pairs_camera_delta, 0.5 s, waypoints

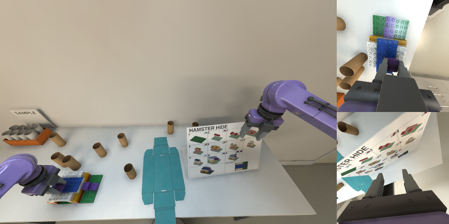R 346 98 495, 0 74 68, 97 15 -17, 51. L -487 334 520, -1 73 68, -1 68 -73, 30. Base. Camera 716, 0 -74 -68

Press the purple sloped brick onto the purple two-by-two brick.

R: position x=+0 y=+0 z=+0 rotation rx=+0.0 ry=+0.1 rz=+0.0 grip=+1 | L: position x=+75 y=-7 z=+27 rotation rx=-0.1 ry=-1.7 rz=-1.7 grip=-10 | base forward=+0 left=+0 turn_left=+0.0
